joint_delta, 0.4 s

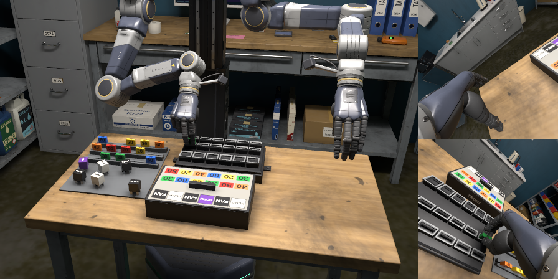R joints 9 35 -83 109 -3 -102 76, 375 41 952, 5 2 -100, 100 0 5, 2, tips 16 39 123, 25 56 126, 7 56 124, -10 43 56, -22 42 51. L joints 76 90 -91 79 88 -52 5, 547 455 1071, 0 -1 -100, -100 -1 0, 96, tips 15 12 123, 21 -106 124, 4 -106 125, -13 -107 122, -28 -104 102. Torso joints 664. Base. Camera 1526 317 1566, -87 -16 -46, -19 98 0

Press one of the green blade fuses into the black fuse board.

R478524529516530461495508t500495500i499505500m499504500r500500500l500500500 L503502501504501499501500
